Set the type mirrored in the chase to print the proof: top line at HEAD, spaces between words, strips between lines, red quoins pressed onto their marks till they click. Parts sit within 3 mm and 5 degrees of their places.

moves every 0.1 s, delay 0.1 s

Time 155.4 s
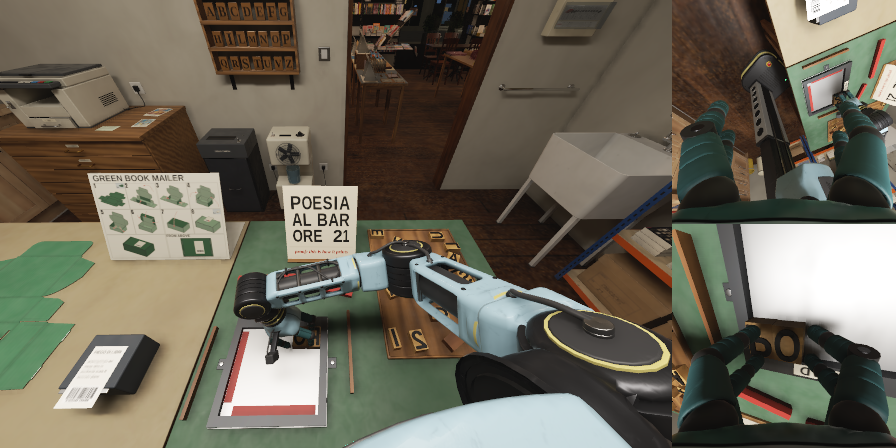C544 R474650302527596500404527500047t519468631i519532631m481532632r481469631e534590312 L379574226536592516528473592112t519566631i519434631m481434631r481566631e397552156

R514482506503514512500i500496500m500496499r500503500
R529487512504530513500t500504499i500495499m500494499r500505499e550499506
R542489517505544514500t500501500i500499500m500501500r500501500e567499502
R552493520504553513500m500501500r500499500e577497496
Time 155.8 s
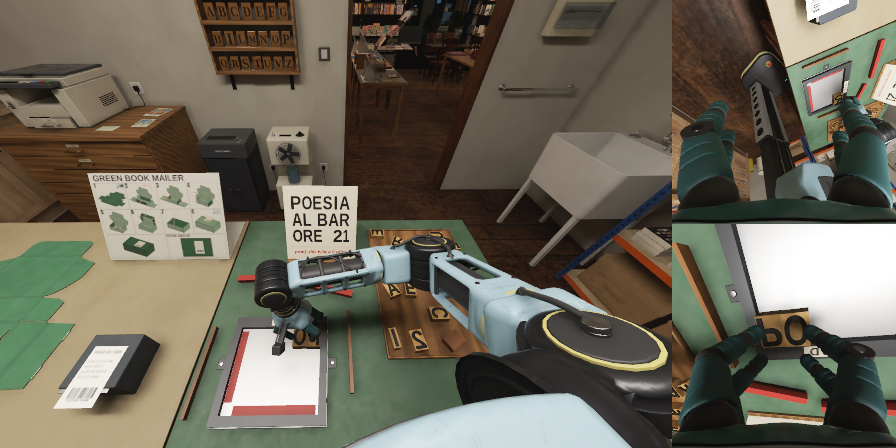C544 R479644304513599500403512520037t519473631i519527631m481526631r481474631e545589314 L379574226536592516528473592112t519566631i519434631m481434631r481566631e397552156

R555496522503557511500r500498500
R556499522502559507500
R555500523501559503500
R554500523500559500500
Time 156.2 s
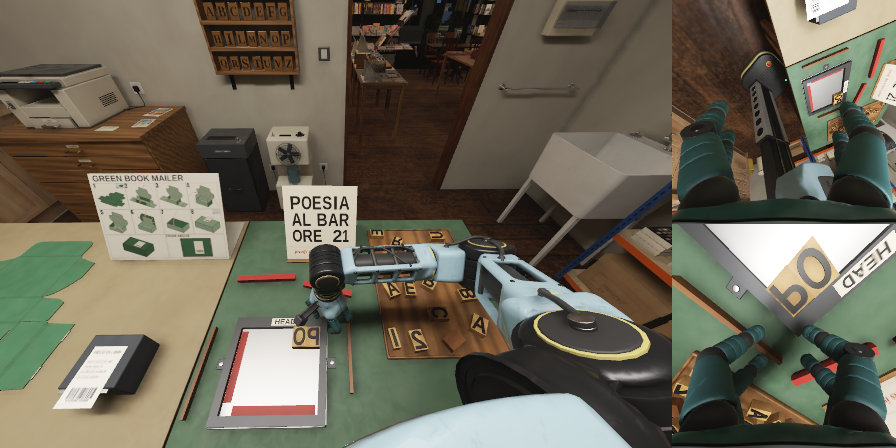C544 R495643311500600500435500576038t519473631i519527631m481527631r481472631e569588312 L379574226536592516528473592112t519566631i519434631m481434631r481566631e396552156

R554500523500558499500
R554500522500558499500
R554500522500558499500
R554500522500559499500
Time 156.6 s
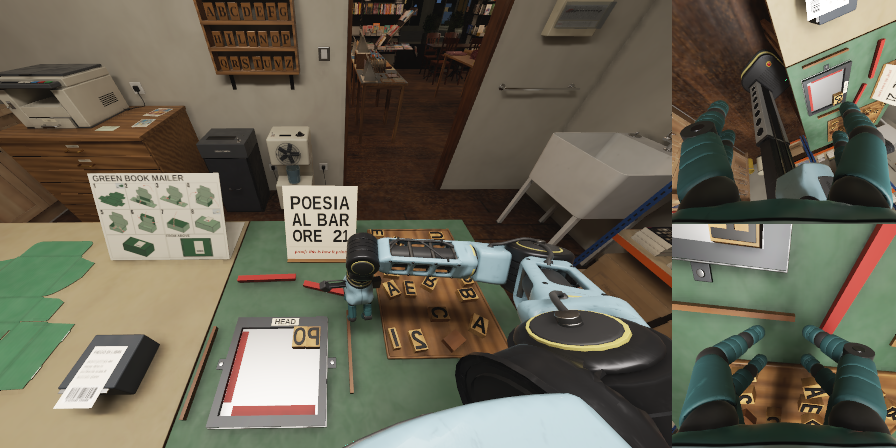C544 R513643319499600500496500600038t519473631i519527631m481527631r481472631e587583305 L379574226536592516528473592112t519566631i519434631m481434631r481566631e396552156

R554500522500559499500
R554500523500559499500
R554500523500558499500
R554501523501558500500
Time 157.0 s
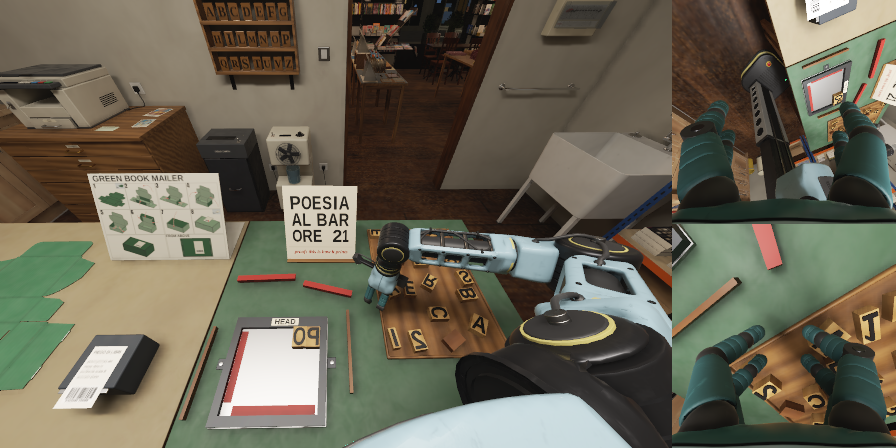C544 R531643327500600500560501580038t519473631i519527631m481527631r481472631e599574299 L379574226536592516528473592112t519566631i519434631m481434631r481566631e396552156

R553503522501558500500
R552505521500556499500
R548507520500553499500
R538507516500542499500
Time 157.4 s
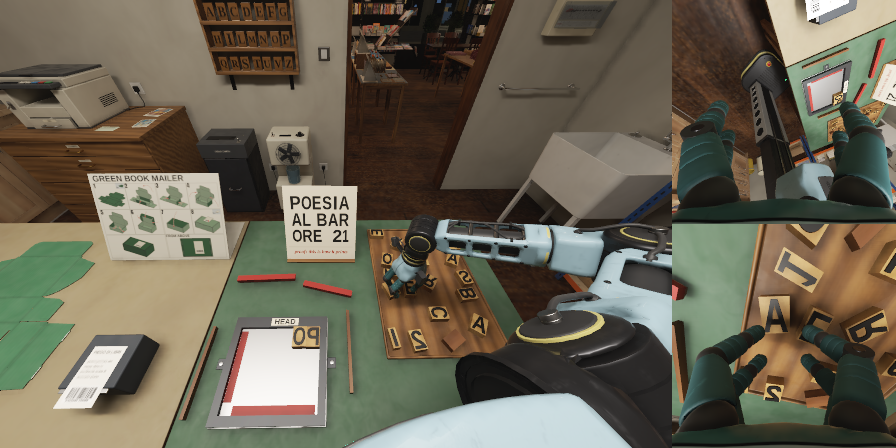C544 R548644334500600500596500526038t519473631i519527631m481527631r481472631e606562294 L379574226536592516528473592112t519566631i519434631m481434631r481566631e396552156

R527506511501529500500
R515504505501516500500
hold
R502500500
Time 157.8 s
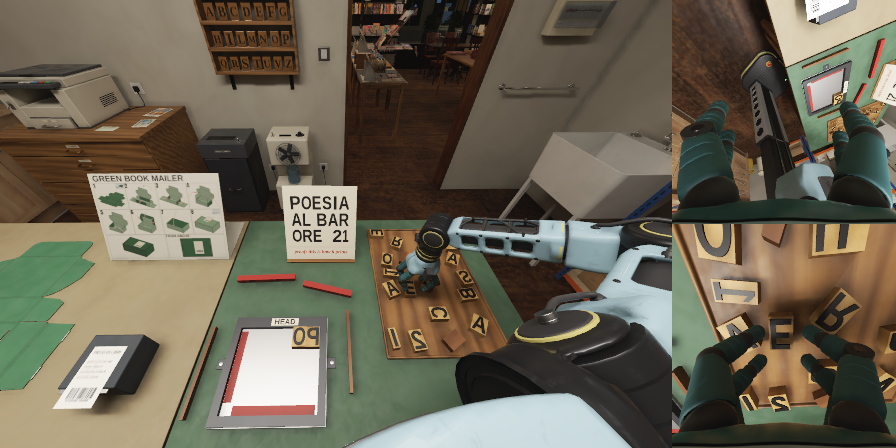C544 R556646338499600500600501493038t519473631i519527631m481527631r481472631e608558292 L379574226536592516528473592112t519566631i519434631m481434631r481566631e396552156

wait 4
R500500499
hold
hold
R500501501500499500500
R500503503499498500500
